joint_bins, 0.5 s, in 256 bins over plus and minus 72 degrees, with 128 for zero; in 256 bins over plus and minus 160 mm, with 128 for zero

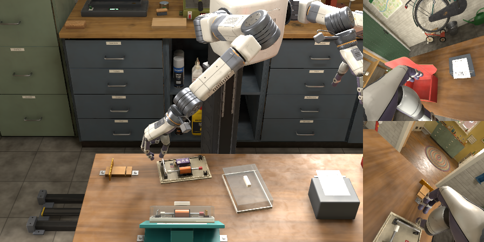R joints 111 1 124 109 -136 -18 45, 343 -603 79, -1 -1 -100, -41 -91 1, 16, tips 15 31 124, 24 62 125, 6 62 125, -10 41 61, -22 39 56. L joints 94 5 -70 77 55 -96 64, 622 -55 303, 0 0 -100, -100 0 0, 96, tips 15 12 123, 21 -106 124, 4 -106 125, -13 -107 122, -28 -104 102. Torso joints 712. Base. Camera 1360 -1112 1009, -70 42 -57, 51 86 0

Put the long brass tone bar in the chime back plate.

131 154 119 112 124 126 119 42 128 128 128 128 128 128 128 128 128 128 128 129 128 128 128 128 128 128 128 128 128 128 255 128 128 128 128 128 128 128 128 128 128 128 128 128 128 128 128 128 128 128
